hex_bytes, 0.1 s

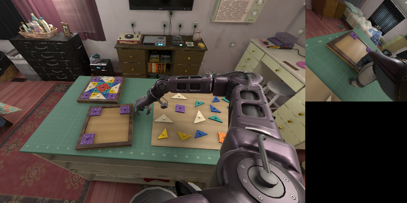R -47 492 364, 0 100 0, -100 0 -7, 17, tips 13 18 105, 13 60 105, 6 37 62, -9 34 56, -18 33 50. Base. Head -28 48. Camera 1423, 0 74 67, 100 0 0

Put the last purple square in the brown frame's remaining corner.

7956EB7FF7FA7F882FC90800800800800800800800800800800800800800800800800800800800800
